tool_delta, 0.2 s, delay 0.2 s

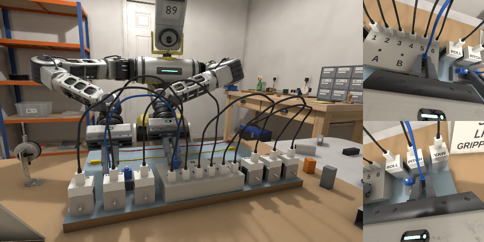R -162 221 415, 24 64 -73, -95 0 -31, 11. L -12 206 454, 25 64 -73, -95 0 -32, 11. Base. Camera 285, 1 22 97, 100 -3 0

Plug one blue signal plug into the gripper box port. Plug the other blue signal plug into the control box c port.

R502500499500500500515 L501500499500499500515 B500500500
